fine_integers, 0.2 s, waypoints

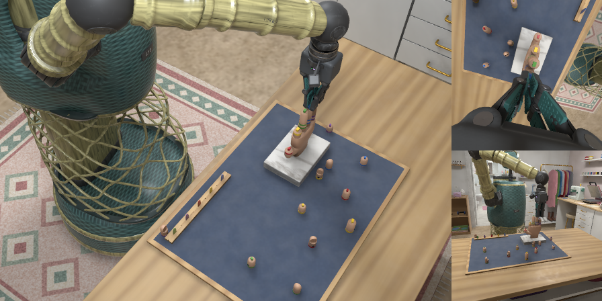R 713 -58 199, 0 0 -100, -99 17 -1, 5. Camera 911 -982 1168, -26 56 -79, 90 43 1
71314,-5765,19869,-20213,24035,-91,458

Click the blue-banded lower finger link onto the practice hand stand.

71291,-5711,20048,-20206,24036,-88,1958
